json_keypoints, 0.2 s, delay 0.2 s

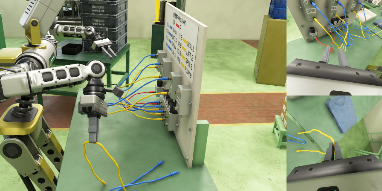R 325 -561 288, -1 -60 -80, -30 -76 57, 5. L 379 340 281, 61 -60 -52, -71 -71 0, 25. Base. Camera 383 -1331 758, 10 91 -39, 99 -9 3
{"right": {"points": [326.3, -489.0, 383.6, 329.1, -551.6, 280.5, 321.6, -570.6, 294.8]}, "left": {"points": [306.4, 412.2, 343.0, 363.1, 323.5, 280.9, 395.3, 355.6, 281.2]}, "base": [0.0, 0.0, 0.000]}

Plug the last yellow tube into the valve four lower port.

{"right": {"points": [320.2, -492.7, 394.3, 318.3, -557.2, 292.6, 311.4, -572.0, 304.1]}, "left": {"points": [306.7, 411.8, 343.4, 363.3, 323.2, 281.3, 395.6, 355.3, 281.5]}}
